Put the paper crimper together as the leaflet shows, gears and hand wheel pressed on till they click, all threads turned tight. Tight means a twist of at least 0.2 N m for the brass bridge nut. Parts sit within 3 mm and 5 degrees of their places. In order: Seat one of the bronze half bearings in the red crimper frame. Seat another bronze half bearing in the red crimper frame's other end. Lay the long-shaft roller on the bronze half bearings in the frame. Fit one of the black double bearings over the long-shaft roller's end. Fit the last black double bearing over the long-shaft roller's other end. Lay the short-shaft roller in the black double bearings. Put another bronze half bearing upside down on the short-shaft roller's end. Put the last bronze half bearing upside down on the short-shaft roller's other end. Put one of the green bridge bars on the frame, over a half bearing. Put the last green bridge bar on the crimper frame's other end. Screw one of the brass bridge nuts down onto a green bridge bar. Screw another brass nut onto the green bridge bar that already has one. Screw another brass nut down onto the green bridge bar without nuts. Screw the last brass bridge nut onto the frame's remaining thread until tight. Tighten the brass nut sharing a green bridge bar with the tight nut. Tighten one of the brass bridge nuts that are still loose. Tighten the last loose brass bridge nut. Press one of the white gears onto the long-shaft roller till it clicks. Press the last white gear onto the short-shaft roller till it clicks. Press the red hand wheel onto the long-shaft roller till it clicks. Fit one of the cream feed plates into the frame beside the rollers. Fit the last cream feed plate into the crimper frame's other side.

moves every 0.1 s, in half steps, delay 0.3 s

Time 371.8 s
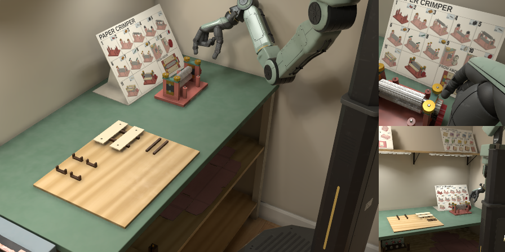C534 R521740744480590462411500546043t520514649i520599650m508553589r486549579e588729684

Re498512507
hold
hold
hold
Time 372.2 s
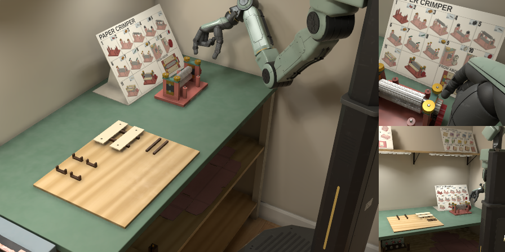C534 R521740744480590462411500546043t520514649i520599650m508553589r486549579e588733686

hold
Ri500501500
Rt499490501i500513498m499503509r500500503
Rt499471497i503533491m498521532r499504522
Rt500453486i506542485m497565545r497539551
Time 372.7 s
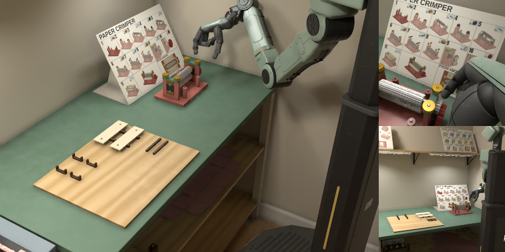C534 R521740744480590462411500546043t520514649i520599650m508553589r486549579e588733686

Rt500456480i507537483m498587529r496583549
Rt499471481i505527484m499582505r498599520
Rt500487487m500546491r501568496
Ri501507494m500519493r501532487
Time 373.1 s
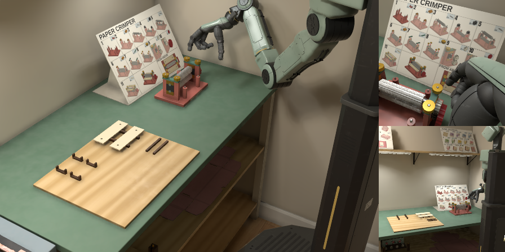C534 R521740744480590461411500546115t519477643i524635639m505590632r484565619e588733686

Rt501498497r501511493
R494500494501496499500t500502501i500496503m500498502r500500502
R479500476504490499500t500506505i500493508m500493507r500495506
R458500454506482497500t500509509i500490510m500490509r500491509
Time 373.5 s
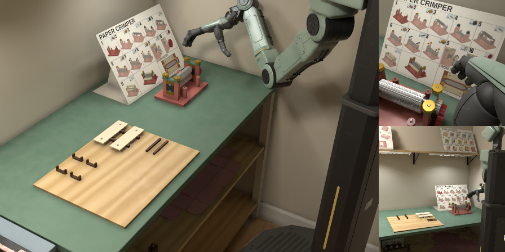C534 R521740744480590462411500546115t519457626i527655626m505655627r484652625e588733686

R440500435506474497500i500500499m501500500r500496503
R429500421509468497500t500507504i500496501m500498501r500496503
R422500414511464497500t500499500i500497502m500498502
R421498412511462497500t500502502i500497504
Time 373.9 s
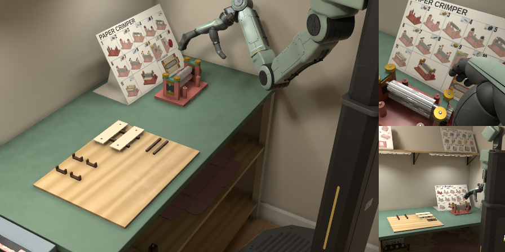C534 R515740737486592463407500536115t519463632i527647634m505648634r484648631e585733685

R420498411510464499500i500498503m500496504
R421500409510464502500t500504502i500499500m500498500
R422502411510464502500t500497498i500499500m500499500
R422502411510464502500t500500499i500499501m500500501
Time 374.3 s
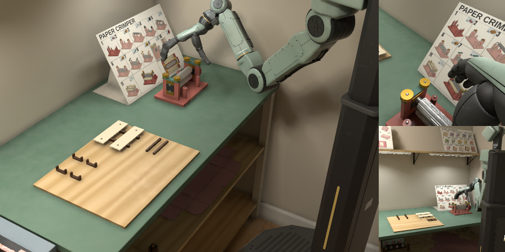C534 R496740715499595469400500506115t519467636i527645636m505646636r484645633e571733678

R421508409511464503500t500502501i500497502m500499501
R424514410511464503500t500511507i500492504m500496502
R425518411510464504500t500516508i500490504m500494501
R424522412508464506500t500494497i500503499m500501500
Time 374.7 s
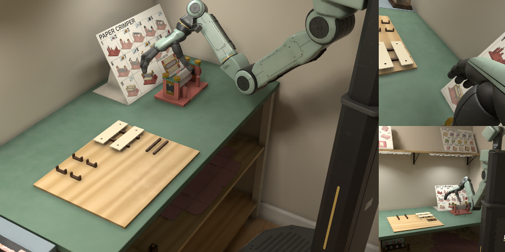C534 R479741696505597478402500478115t519467636i527644637m505645637r484645633e559731671

R424528412510464507500t500492495
R425530414510466507500
R428532414508466509500
R427532415508466509500
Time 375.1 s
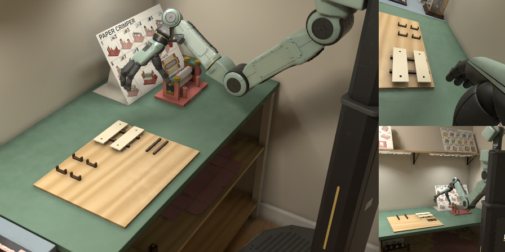C534 R462746676508599488413501451115t519470638i527642638m505643638r484645633e548727662

R427534415508466509500
R429532418507466510500
R438528427505470511500
R447522440504476510500
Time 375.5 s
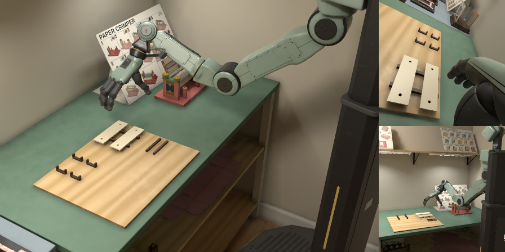C534 R446754657505600496429501430115t519468636i527644637m505644638r484645633e538720654

R460516455504482507500
R474510473503488506500
R489504488
hold
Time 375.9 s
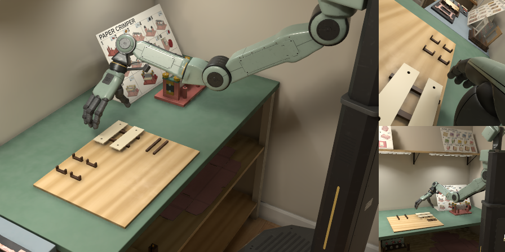C534 R434759643501600500445501417115t519468636i527644637m505644638r484645633e528711648

R501500501
hold
hold
R519498490501500501500
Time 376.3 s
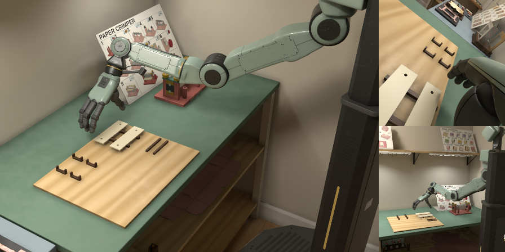C534 R433760642499600501446500416115t519468636i527644637m505644638r484645633e528710647

R540498478504500504500
R554498470506500506500
R557496467504500504500
R549498473503500503500
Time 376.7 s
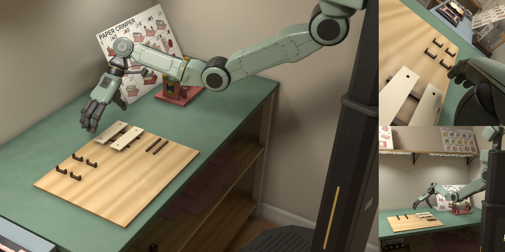C534 R435759640498600502446500416115t519468636i527644637m505644638r484645633e529713647

R536500479504500501500
R520500489
R509500494
hold
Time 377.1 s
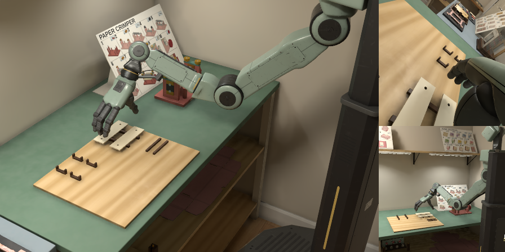C534 R447759634493600506446501416115t519468636i527644637m505644638r484645633e542729641

R500500500
R499500501
R484500510499500499500
R463502522496500496500
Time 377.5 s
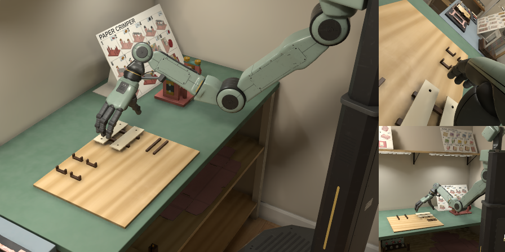C534 R448759633494600506446502416115t519468636i527644637m505644638r484645633e542730640

R450502529494500494500
R447502532494502494500
R453500529496502496500
R461500523496500499500
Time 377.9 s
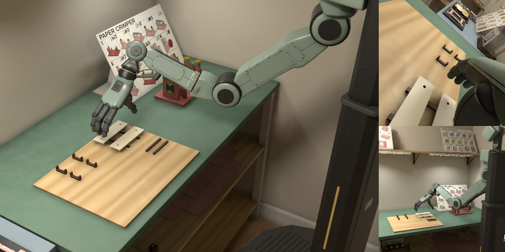C534 R441759637497600503446501416115t519468636i527644637m505644638r484645633e536722643

R473500515497500500500
R486500508
hold
hold
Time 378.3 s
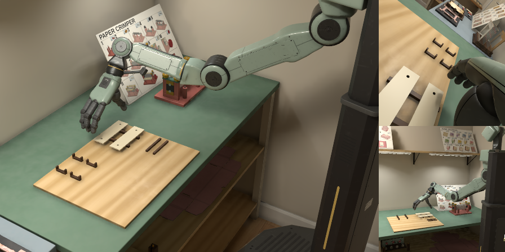C534 R433760642500600500446500416115t519468636i527644637m505644638r484645633e527710648

hold
hold
R504526496
R509552494t501502501i500498502m500498502r500499501
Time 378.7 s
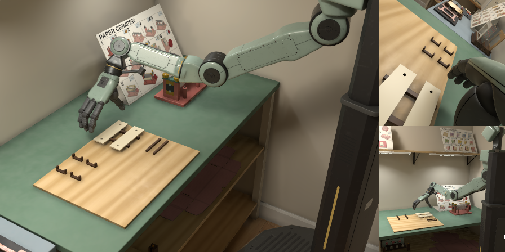C534 R432759642500600500446500416115t519468636i527644637m505644638r484645633e527709648

R507556496t501505503i500494504m500495504r500495504
R501544499t501509505i500491506m500492506r500492506
R501524499t500510506i500494504m500495504r500490507
Ri500495503m500495503r500495503
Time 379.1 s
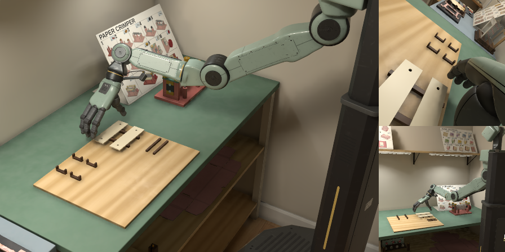C534 R433768641500600500446500416115t519470637i527642639m505642639r484644634e528712647

R500502500t500498500i500499501m500499500r500495503
R500504500t501498498i500496502m500499500r500497502
Rt501503500i500493502m500498500
Rt500508502i500493502m500497500
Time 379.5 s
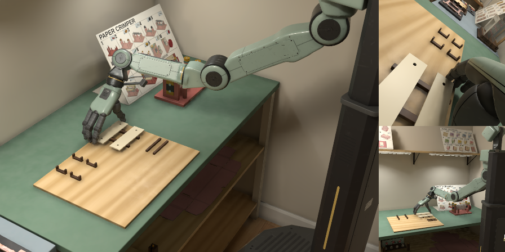C534 R433771641500600500446500416115t519474641i527639641m505636644r484635640e528712647

hold
Rt500509503i500491505m500495503r500497502
Ri499489505
Rt500506502i499488505
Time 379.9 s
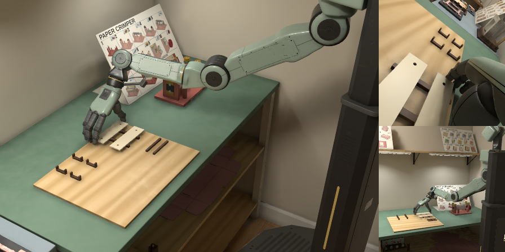C534 R433771641500600500446500416115t520475640i527638641m505635643r484632642e529712647

R501488501i499487505m500496501
R503460506
R508430520503498497500i499488505m501499500
R520412541503494494500
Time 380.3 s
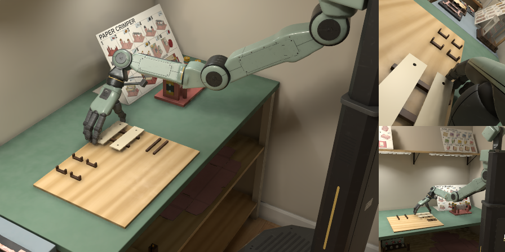C534 R434770641500600500446500416115t520477641i528639642m505632646r484629644e529712647

R530404560
R536402569
R540406576500502503500
R542410581498506510500
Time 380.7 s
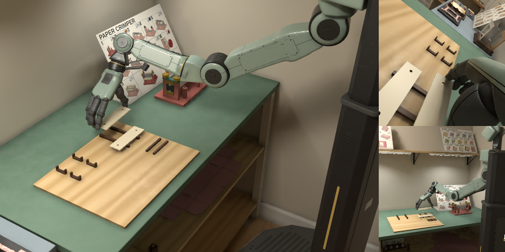C534 R438752649501600502448502415115t520477641i528639642m505631646r484629644e529710651

R548422587498508513500
R552438597498508513500
R556456604500506511500i498487505m501501500
R559474610500506511500
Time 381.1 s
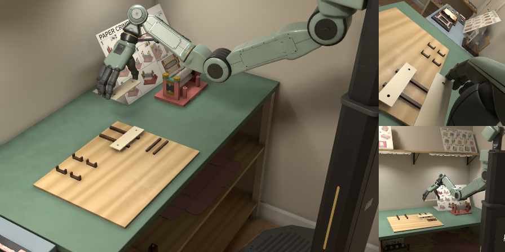C534 R447733667494600501445498417115t520477641i528639642m505631646r484629644e533711661

R559486613500506511500
R560494614501506510500
R559498613501506507500
R559502613501504507500
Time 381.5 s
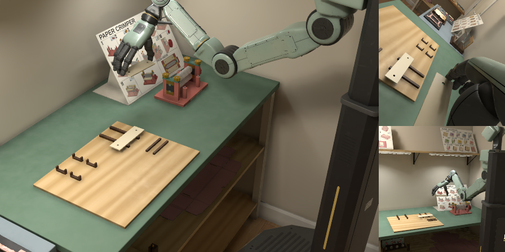C534 R457727688485599501442492419115t520477641i528639642m505632646r484629644e540713671

R557504611503502506500
R559514610504502504500
R552536597503500500500
R538568577504496493500
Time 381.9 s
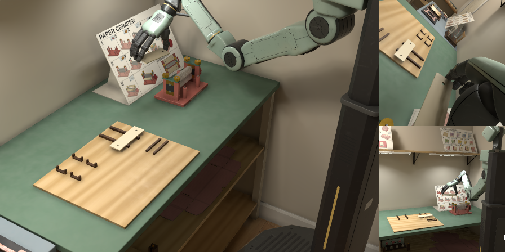C534 R470726713479598503439489421115t520477641i528639642m505632646r484629644e550713683

R522588548506490486500
R505588520505486482500
R497580503505486479500
R497562497504490487500
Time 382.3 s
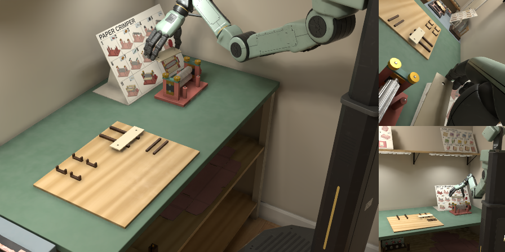C534 R481740733482598504442493419115t520477641i528639642m505632646r484629644e556707694

R497544497
R500524500
hold
hold
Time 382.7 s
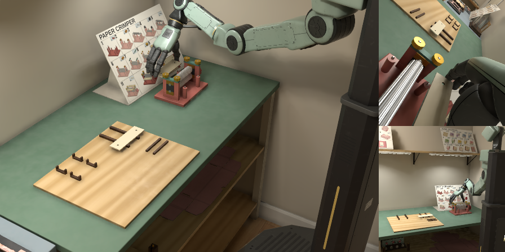C534 R481755734491599505448499415115t520477641i528639642m505632646r484629644e552702694

R500500497499500499500
R507504496496500493500
R516506493492500486500
R517508492489500486500
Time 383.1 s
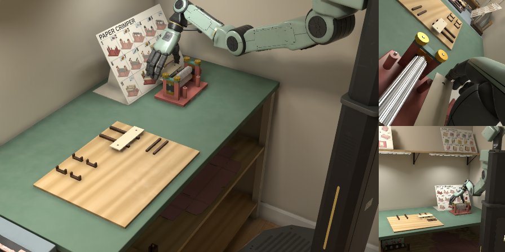C534 R481756734491600505448499415115t520477641i528639642m505632646r484629644e552702694

R514508492490500487500i498486504m501501499
R510504496494500491500
R503500497
hold
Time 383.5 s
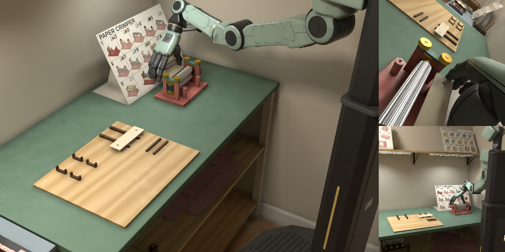C534 R484758732501600498448499415115t520477641i528639642m505632646r484629644e550696696

hold
hold
R500504500
R501506499503502500500
R501508499
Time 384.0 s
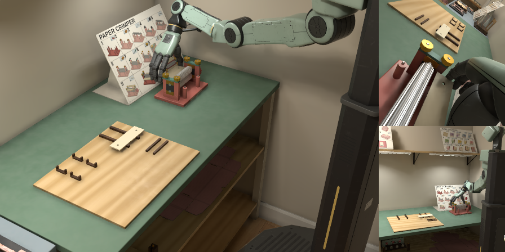C534 R485758731503600497448499415115t520477641i528638641m506632645r484629644e550696696

R500508500
R500508500
R500508500i498486506
hold
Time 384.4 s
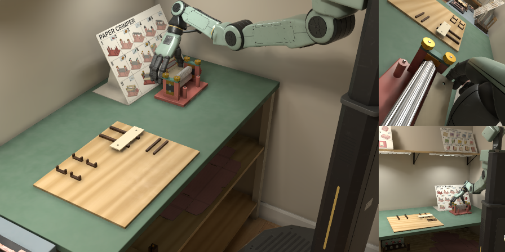C534 R485759731502600498447500415115t520477641i528638641m506632645r484629644e551698696

R500500500
hold
hold
Rt501503501i499493503
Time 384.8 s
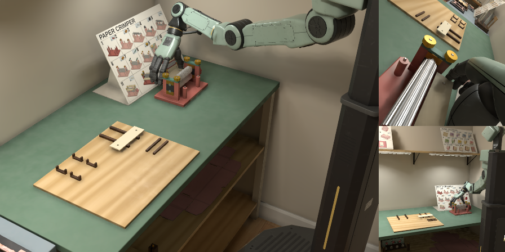C534 R485760731502600498447500415115t520477641i527639642m506632645r484629644e551698696

R500500500500500497500t499500500i500499500m499500500
Rt500499500i500501500m500501500r500501500
Rt500499499i500500499m500501499r500501499
Rt500499499i500500499m501502499r500502499
Rt500499499i500501499m501502498
R500500500t499495497i500505496m501507495r500506497
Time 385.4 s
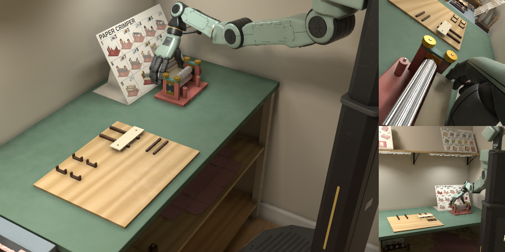C534 R485760731504600498447500415115t520476641i528640641m505632645r484630644e550696696

Rt499492495i499507493m500511492r500508494
Rt499494497i499504496m500512493r500513491
Rt500497499i500501499m499506497r500508493
R500496500t501499500i500498501r500506495
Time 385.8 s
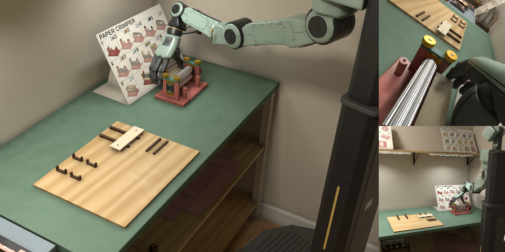C534 R485761731504600498447500415115t520473639i528642640m506635643r484632642e550697696

R494474503500500503500
R491448503t501500500i500498501m500499501r500501500
R489424494500500503500
R488416481500502503500t500501500
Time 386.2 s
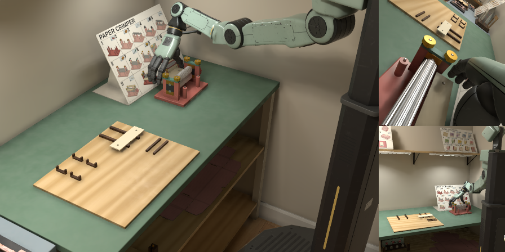C534 R485760731504600498447500415115t519467637i527646636m505645636r484643634e550697696

R485444467496510507500
R482478453493514513500
R484496449491516514500
R484496446491516514500
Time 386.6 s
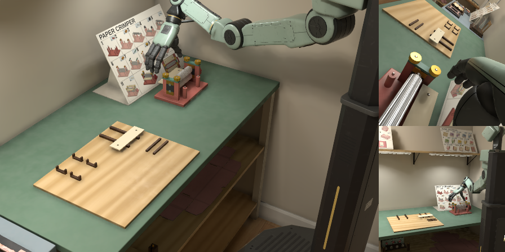C534 R482743729500600498446499416115t520468637i527644637m505644637r484645633e550700694

R477496425496512513500
R468496400501504510500
R460496386506496503500
R458498385506492497500
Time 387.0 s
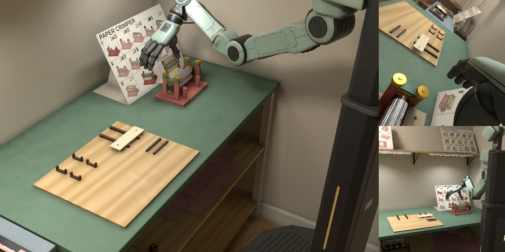C534 R478741718489599494437488424115t519468637i527644637m505644637r484644634e555716685

R458504388506490494500
R460510389504490493500
R460518389503490492500
R459526392502492490500
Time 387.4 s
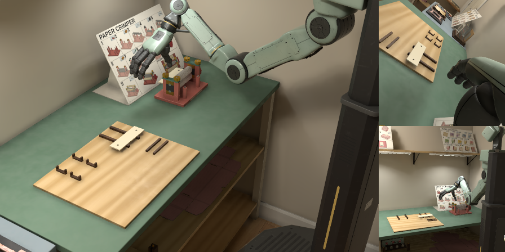C534 R469740693488599498439491421115t519468637i527644637m505644637r484644634e550723671

R458532393499494490500
R461538396499494490500
R462540397497496491500
R462540397497498494500
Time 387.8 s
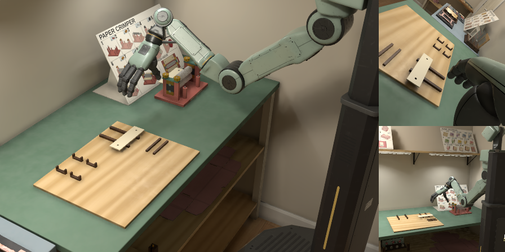C534 R462744672494600501444497418115t519468637i527644637m505644637r484644634e545725662

R468538406500498500500
R473534417501500504500
R478526437
R484516454501500504500
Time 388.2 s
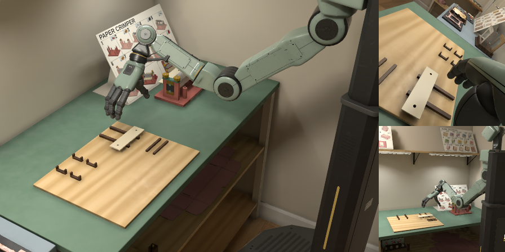C534 R453753649502600499446501416115t519468637i527644637m505644637r484644634e540725650

R492508477
hold
R500500500
hold
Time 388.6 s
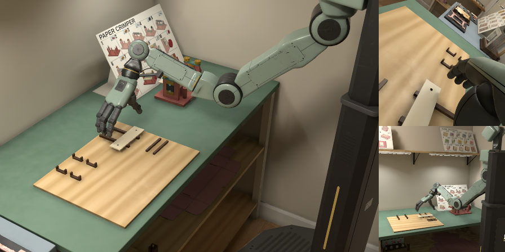C534 R448759633500600501446501416115t519468637i527644637m505644637r484645634e540727642

hold
hold
Re503496500
Re503492500
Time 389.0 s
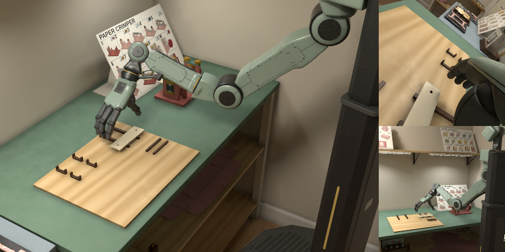C534 R448759633499600501446501416115t519468637i527644637m505644637r484644634e540727642

Re506488500
R500502500e506484500
Re507480499
Re507476499
Re507472499
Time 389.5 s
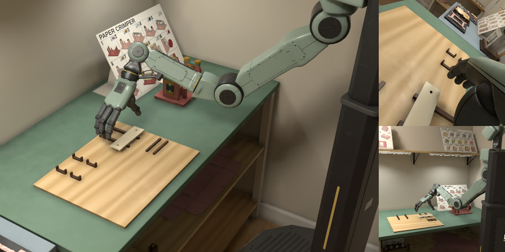C534 R448759633499600501446500416115t519468637i527644637m505644637r484644634e541725642

Re507470499
R500502500e507470499
Re507470499
Re507468499
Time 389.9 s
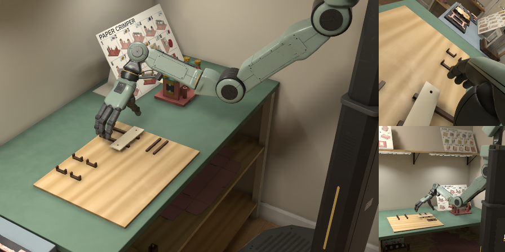C534 R448759633500600501446501416115t519468637i527644637m505644637r484644634e542718641

Re507466499
Re506466500
Re506466500
Re503464500
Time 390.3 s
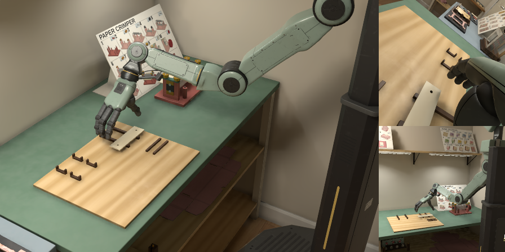C534 R448760633500600501446501416115t519468637i527644637m505644637r484644634e543711641

Re503462500
R500498500e503462500
Re501462501
Re500462500
